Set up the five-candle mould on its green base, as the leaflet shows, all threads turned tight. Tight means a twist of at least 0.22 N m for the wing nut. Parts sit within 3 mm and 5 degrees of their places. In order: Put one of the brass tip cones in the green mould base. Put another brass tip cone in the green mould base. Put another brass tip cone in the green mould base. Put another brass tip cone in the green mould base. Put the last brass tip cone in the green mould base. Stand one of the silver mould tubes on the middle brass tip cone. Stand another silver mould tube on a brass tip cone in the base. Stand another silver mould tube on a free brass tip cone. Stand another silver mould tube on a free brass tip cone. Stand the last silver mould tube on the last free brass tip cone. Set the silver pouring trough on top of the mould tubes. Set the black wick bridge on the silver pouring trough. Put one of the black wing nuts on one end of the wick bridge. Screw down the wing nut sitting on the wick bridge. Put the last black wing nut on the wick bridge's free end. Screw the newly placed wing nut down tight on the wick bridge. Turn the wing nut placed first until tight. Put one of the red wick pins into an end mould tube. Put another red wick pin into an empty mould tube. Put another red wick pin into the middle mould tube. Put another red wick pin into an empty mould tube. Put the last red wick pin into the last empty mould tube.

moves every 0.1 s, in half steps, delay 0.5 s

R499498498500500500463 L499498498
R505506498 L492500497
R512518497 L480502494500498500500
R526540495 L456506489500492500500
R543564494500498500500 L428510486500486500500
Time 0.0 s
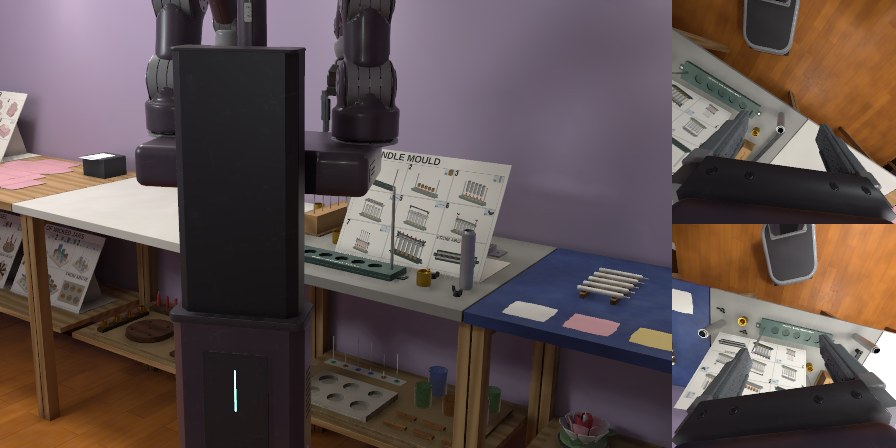C515 R507569715500600500402500518094e511461668 L437568738500600500402500518094e427463690

R556586493500496500500 L404514481500480500500
R565598493502496499500 L388516479500476500500
R568602492502496499500 L381516478499472503500
R570604491502496499500 L380518476499470503500
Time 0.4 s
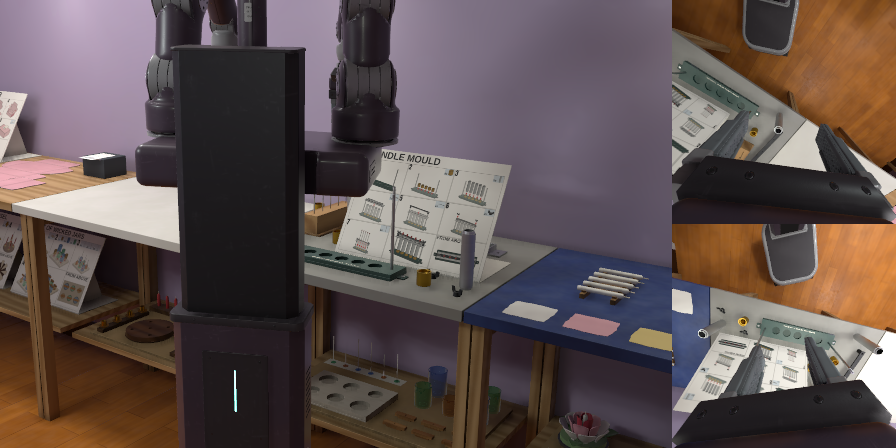C515 R509572715500600500402500518057e511462669 L434569738500600500401500517094e426462689

R570606491501494497500 L384520475499470503500
R571604493501494497500 L389522477499472503500
R571604493 L404526481499478503500
R570606491502496499500 L425532483499484503500
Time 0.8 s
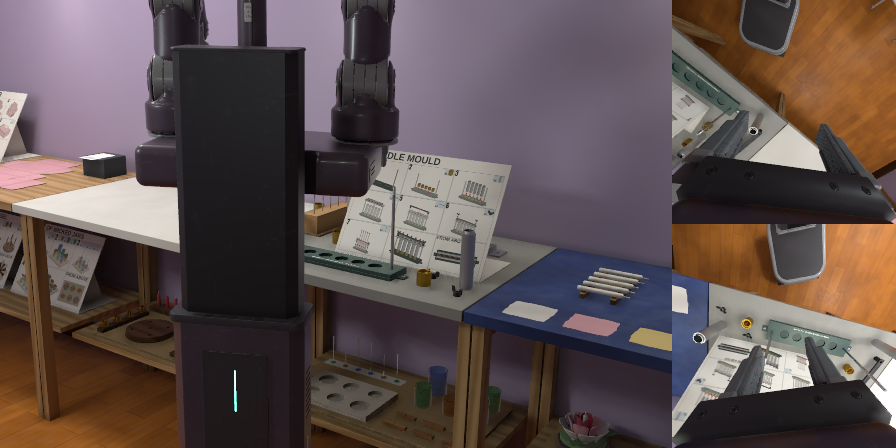C515 R520590714499600500401499516057e516469682 L414572735501600500400501502094e419462689

R567604493502494499500e574600539 L452532491500490504500
R563602494e571598532 L477526493502494504500
R555594496502496499500 L491516495501496502500
R540578497
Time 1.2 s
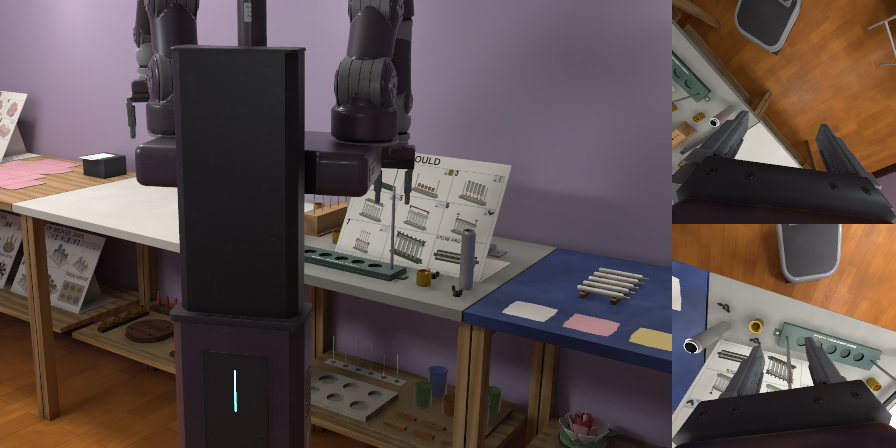C515 R535613713499600499401499512057e529485697 L390577731501600500402501481094e408464691

R525556498
R512538497
R504520498
hold
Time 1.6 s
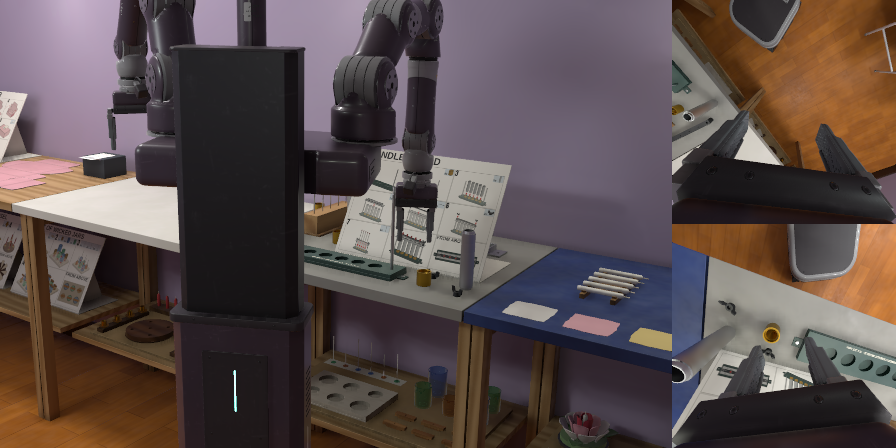C515 R548635711499600499400499509057e544505706 L382583729501600500403501475094e401468695

R500500500
hold
hold
hold
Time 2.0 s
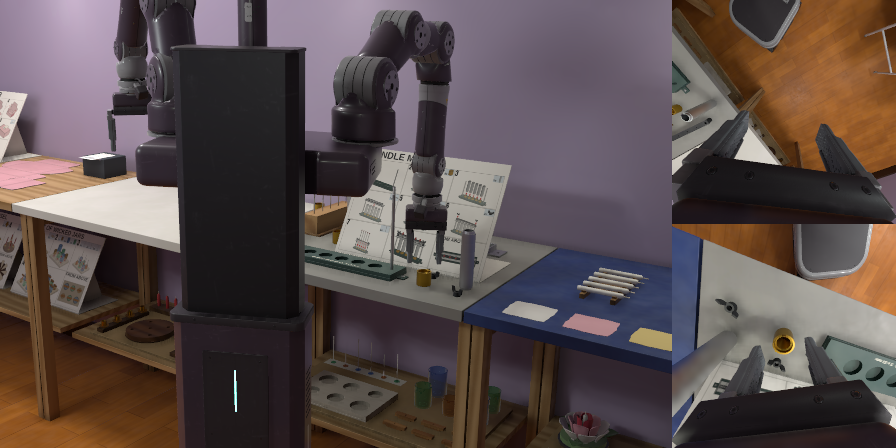C515 R553646711500600500400500508057e551519707 L382583729500600500403500474094e401469695

hold
R499496498
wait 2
R501500497
R502510499
R502522499
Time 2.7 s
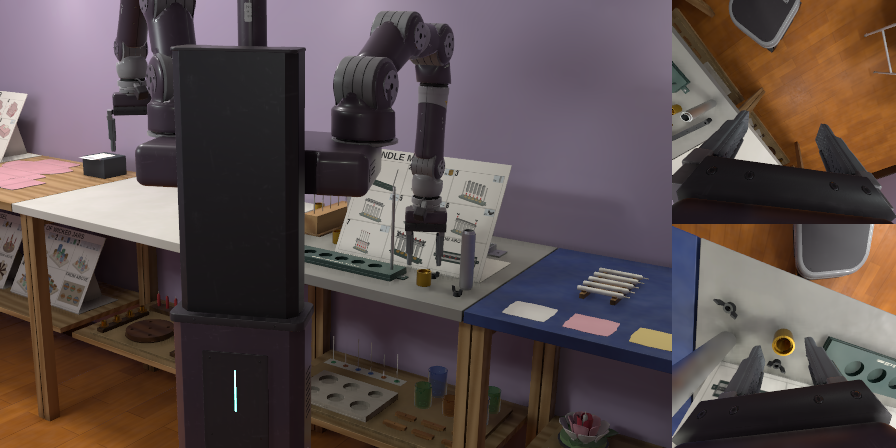C515 R553646711500600500400500508057e551519707 L382583729500600500403500474094e401469695

R501536502 L501498497
R501542502
R501536502
R502522499
R502510499
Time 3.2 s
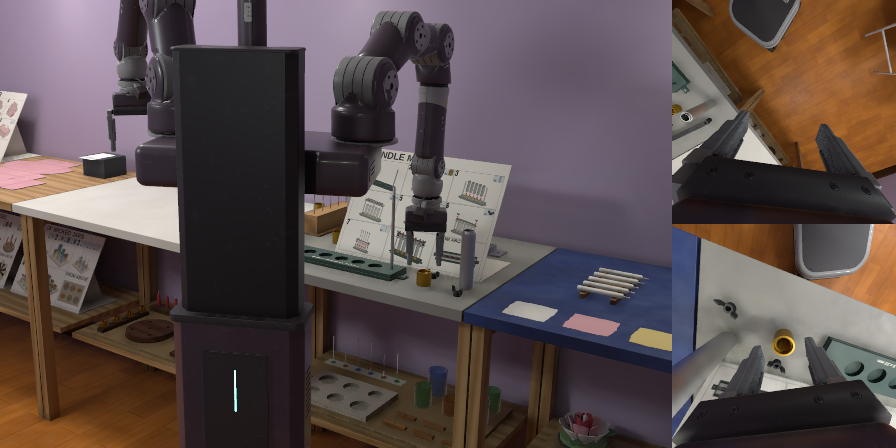C515 R553647711500600500400500508057e551521707 L382583729500600500403500474094e401469695

R499502498
hold
hold
R501498497500498500460
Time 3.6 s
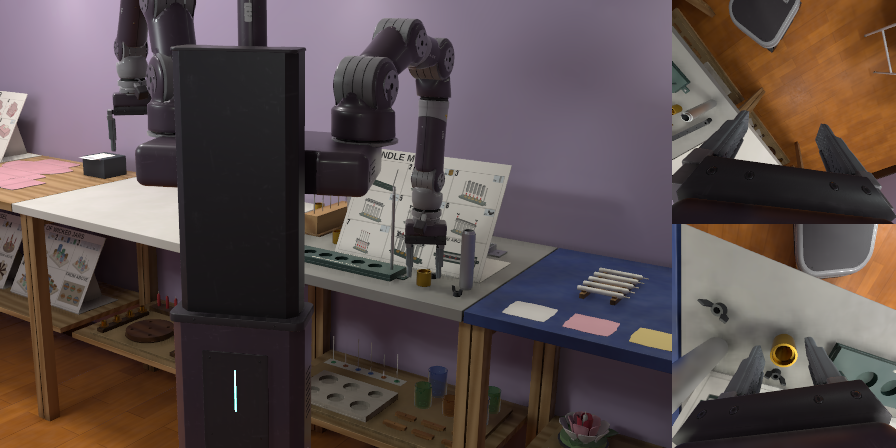C515 R553655711500600500400500508057e551528708 L382583729500600500403500474094e401469695

R501498497500498500460
R499498498500500500460
R500500500500502500490
R500498500500500500490
